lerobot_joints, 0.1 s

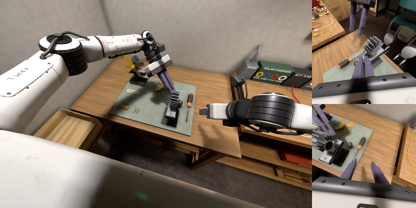R joints 83 50 -94 132 -131 75 74, 456 -138 148, 52 13 -84, 24 -97 0, 56. L joints 87 19 -102 49 -39 82 -98, 523 36 155, -35 -61 -71, -87 50 0, 8. Torso joints 395. Base. Head 15 53. Camera 141 19 556, 58 16 -80, 26 -97 0
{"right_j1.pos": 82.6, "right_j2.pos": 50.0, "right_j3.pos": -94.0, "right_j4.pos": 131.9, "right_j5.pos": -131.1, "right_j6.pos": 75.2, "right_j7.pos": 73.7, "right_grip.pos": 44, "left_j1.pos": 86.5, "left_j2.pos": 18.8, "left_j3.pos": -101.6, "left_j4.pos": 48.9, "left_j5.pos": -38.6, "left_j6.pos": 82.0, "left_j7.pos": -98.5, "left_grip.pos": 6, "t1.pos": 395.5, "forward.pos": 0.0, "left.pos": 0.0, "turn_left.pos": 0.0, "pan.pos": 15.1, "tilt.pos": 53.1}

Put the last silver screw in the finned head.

{"right_j1.pos": 82.6, "right_j2.pos": 50.0, "right_j3.pos": -94.0, "right_j4.pos": 132.0, "right_j5.pos": -131.1, "right_j6.pos": 75.2, "right_j7.pos": 73.7, "right_grip.pos": 44, "left_j1.pos": 86.5, "left_j2.pos": 19.0, "left_j3.pos": -101.6, "left_j4.pos": 50.0, "left_j5.pos": -38.7, "left_j6.pos": 81.3, "left_j7.pos": -98.0, "left_grip.pos": 0, "t1.pos": 395.5, "forward.pos": -0.1, "left.pos": 0.0, "turn_left.pos": 0.0, "pan.pos": 15.1, "tilt.pos": 53.0}
